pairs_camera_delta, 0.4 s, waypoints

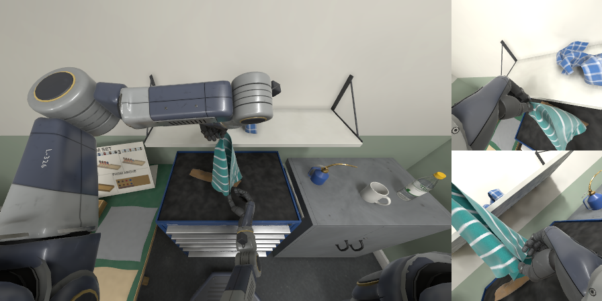R 32 184 629, -59 -48 65, 77 -56 30, 22, tips 15 29 124, 21 65 125, 4 66 125, -13 66 122, -28 68 109. L -14 -51 476, 2 54 84, 63 64 -43, 0, tips 16 -46 125, 20 -57 127, 5 -50 125, -12 -47 122, -28 -48 109. Base. Head 0 46. Camera 1699, 0 -70 -72

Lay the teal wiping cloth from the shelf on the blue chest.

R: position x=+0 y=-6 z=+7 rotation rx=+0.0 ry=+0.0 rz=+0.1 grip=+1 thumb thumb_x=+0 thumb_y=+0 thumb_z=+0 index index_x=+0 index_y=+0 index_z=+0 middle middle_x=+0 middle_y=+0 middle_z=+0 ring ring_x=+0 ring_y=+0 ring_z=+0 little little_x=+0 little_y=+0 little_z=+0 | L: position x=+0 y=+0 z=+0 thumb thumb_x=+2 thumb_y=-24 thumb_z=-10 index index_x=+0 index_y=+17 index_z=-6 middle middle_x=+0 middle_y=+7 middle_z=-3 ring ring_x=+0 ring_y=-1 ring_z=+0 little little_x=+0 little_y=-1 little_z=+0 | base forward=+0 left=+0 turn_left=+0.0
